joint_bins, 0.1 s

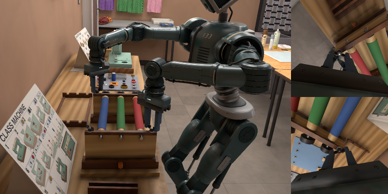R joints 91 12 -94 61 -87 87 -77, 571 -65 183, 0 0 -100, 82 57 0, 33. L joints 97 69 -101 111 -89 85 76, 415 324 184, -1 0 -100, 56 -83 0, 33. Torso joints 389. Base. Camera 679 1200 651, -24 -90 -37, -97 24 5

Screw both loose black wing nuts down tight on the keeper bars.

128 128 128 128 128 128 172 64 126 129 130 129 127 127 83 64 128 128 128 128
